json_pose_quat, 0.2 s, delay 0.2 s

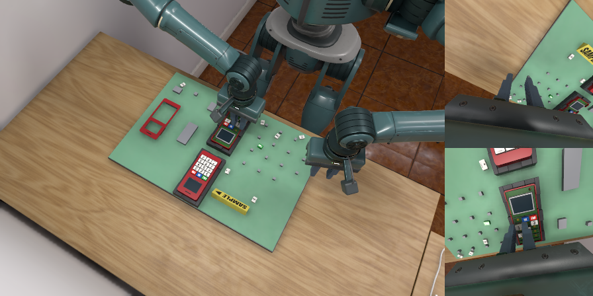R 369 -41 60, 0 0 -100, 0 -100 0, 14. L 419 204 114, 0 0 -100, 34 -94 0, 27. Base. Camera 791 139 838, -39 -21 -90, -49 87 1
{"right": {"position": [0.369, -0.041, 0.060], "rotation": [0.000, 1.000, -0.002, 0.001], "gripper": 0.014}, "left": {"position": [0.419, 0.204, 0.114], "rotation": [0.001, -0.985, -0.172, -0.001], "gripper": 0.027}, "base": [0.000, 0.000, 0.000]}

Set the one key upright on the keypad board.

{"right": {"position": [0.368, -0.042, 0.054], "rotation": [0.000, 1.000, -0.003, 0.001], "gripper": 0.029}, "left": {"position": [0.418, 0.204, 0.114]}}
